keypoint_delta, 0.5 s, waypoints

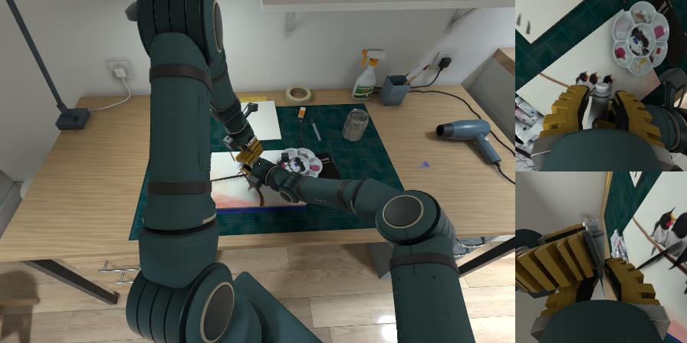R -46 645 539, -75 18 64, 23 97 0, 10. L -22 629 575, 32 94 10, 72 -17 -68, 34. Camera 762, 0 79 61, 100 0 0

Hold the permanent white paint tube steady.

R499500499503504502501495502 L497489500497501503503499497
